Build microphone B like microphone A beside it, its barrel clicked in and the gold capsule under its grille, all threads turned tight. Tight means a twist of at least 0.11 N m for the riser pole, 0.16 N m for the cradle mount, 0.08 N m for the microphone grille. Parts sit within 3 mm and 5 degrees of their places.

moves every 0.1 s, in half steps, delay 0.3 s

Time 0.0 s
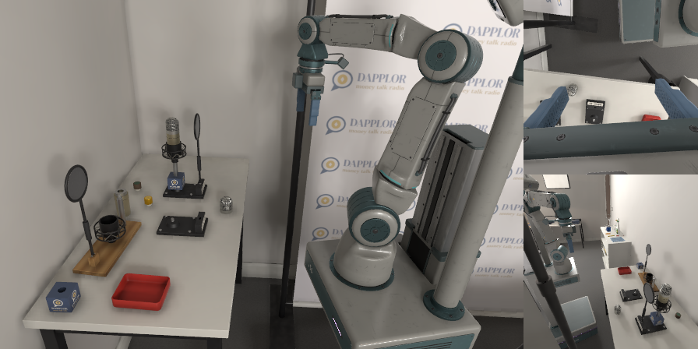C527 R534587507501600500520500402110e593530442

hold
R500496500
R500484500e500484500
R500466500e500466500
R500454500e500456500
R500448500e500456500
R500450500e500456500
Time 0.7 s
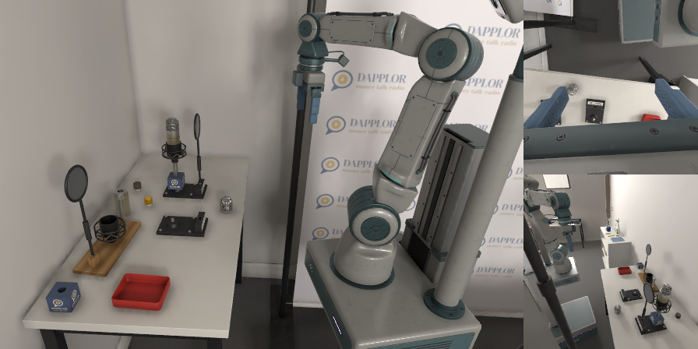C527 R534584507501600500520500402110e593529442

R500454500e500456500
R500458500e500456500
R500458500e500456500
R500458500e500456500
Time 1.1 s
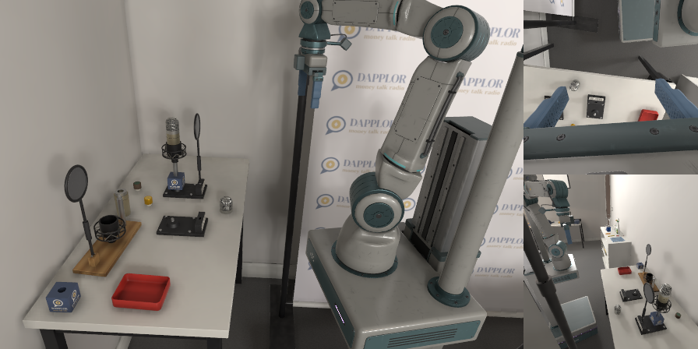C527 R534574507501600500520500402110e593520442

R500464500e500456500
R500478500e500466500
hold
hold
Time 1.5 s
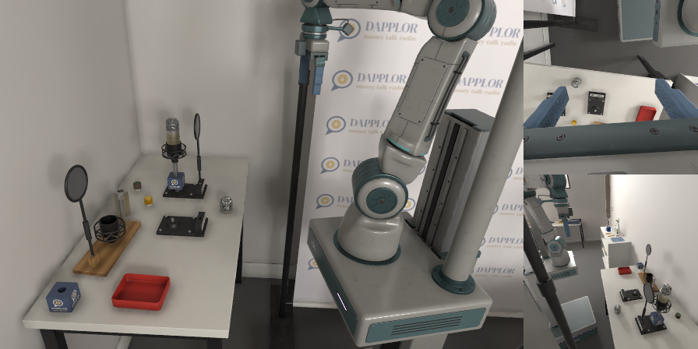C527 R534565507501600500520500402110e593510442

hold
hold
hold
B500500498
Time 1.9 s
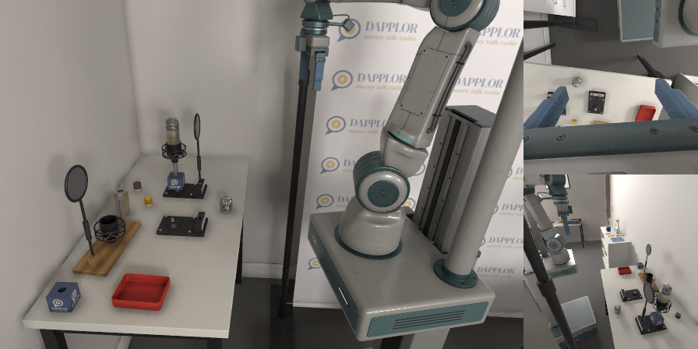C527 R534563507501600500520500402110e593506442

B500500490
B500500477
B500500463
B500500452
R500500502 B500500443
B500500435
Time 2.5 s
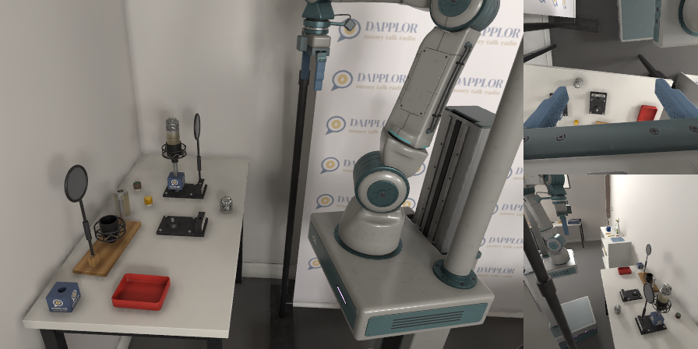C527 R536563508501600500517500401110e593506441

B500500428
B500500423
R502500500 B500500420
B500500420
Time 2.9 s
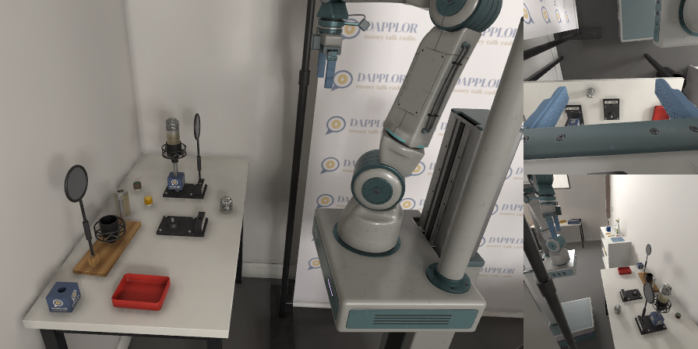C527 R547563515501600500501500400110e592506440

B500500422
B500500425
B500500431
B500500438
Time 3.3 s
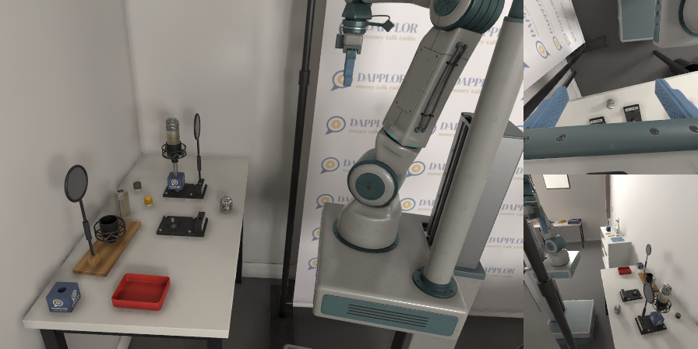C527 R565563522501600500478500402110e592506439

B500500448
R498500500 B500500459
B500500471
B500500483
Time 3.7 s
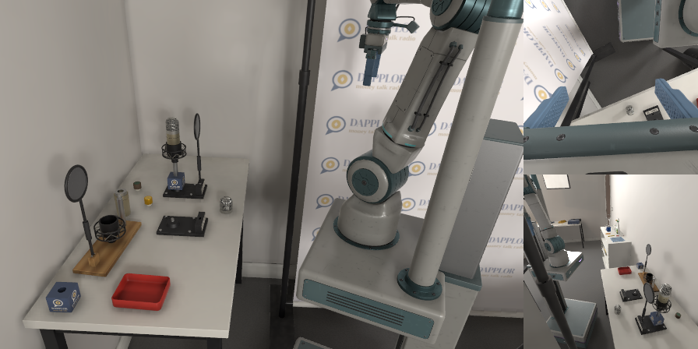C527 R582563524501600500459500409110e591506437

R498498500 B502500494
B512500500
R498500500 B527500502
B542500501
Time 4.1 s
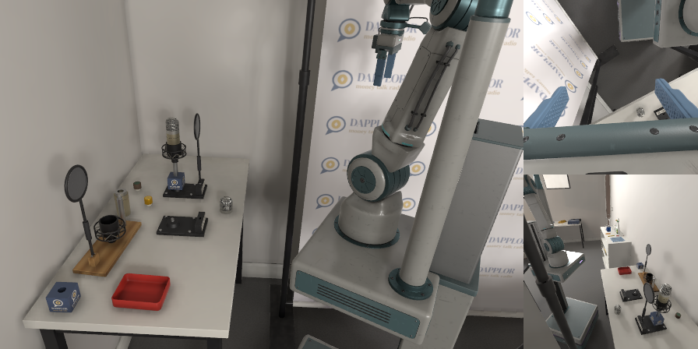C527 R590563524501600500450500413110e591506437

B552500500
B558500500
B557500500
B551500500
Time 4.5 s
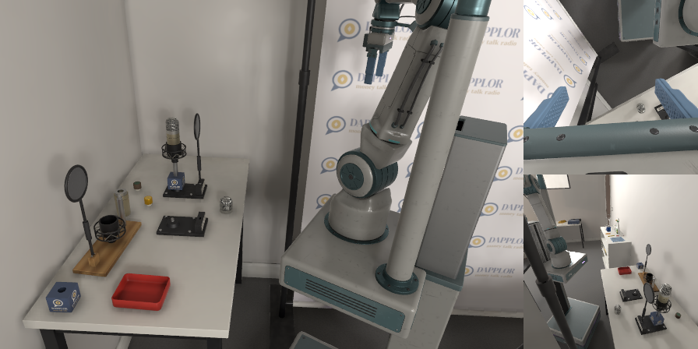C527 R581563529501600500450500413110e582506441

B541500499
B527500499
B512500500
hold
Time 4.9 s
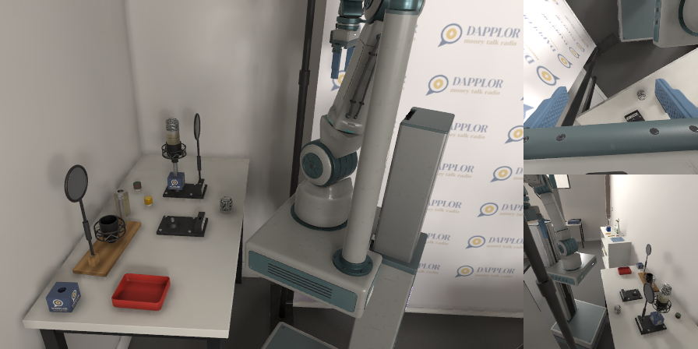C527 R560563541501600500450500413110e562506453

hold
hold
hold
hold
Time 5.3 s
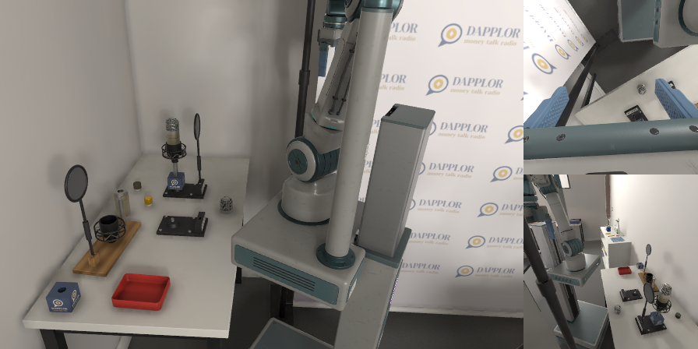C527 R554563544501600500450500413110e555506457

hold
hold
hold
R488506498
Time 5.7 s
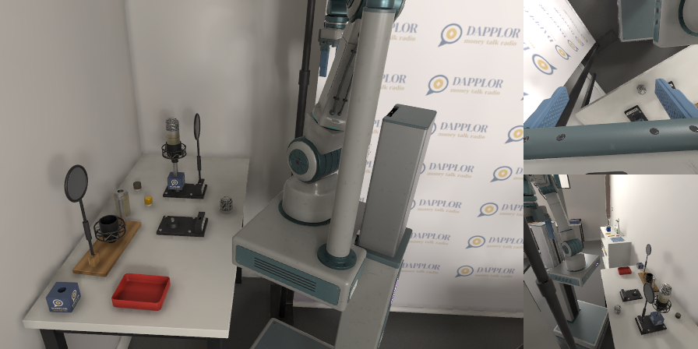C527 R554563544501600500450500413110e555506457

R473514494
R450528490500496500500
R429538485500494500500
R412546484500490500500
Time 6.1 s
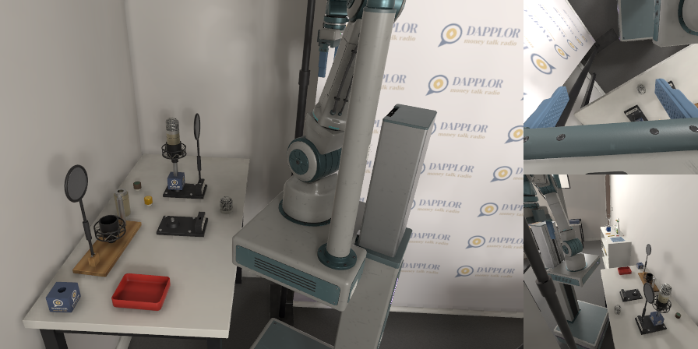C527 R553564544501600500450500413110e555506457

R404550481500484500500
R400554482500478500500
R402554481500474502500
R402552481498470502500
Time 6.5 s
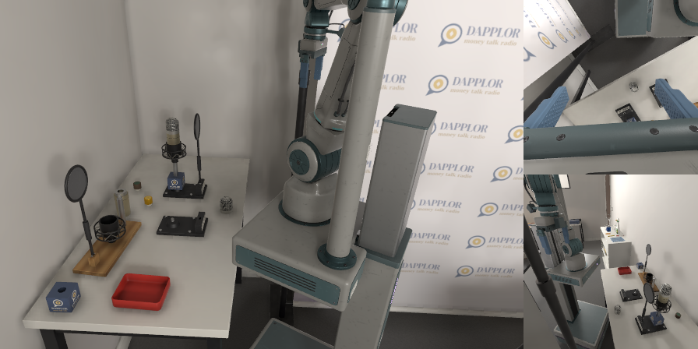C527 R540571541501600500454501411110e556506456

R402552479498466502460
R402554479500466500460
R402552481500466502460
R402552481500466502470
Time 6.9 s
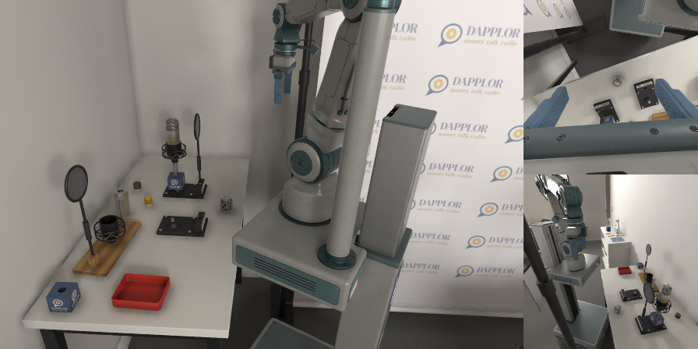C527 R516584537501600500474500403107e554505460

R402554481500464502500
R402554481500464500500
R402554481500466502500
R400554482500466502500
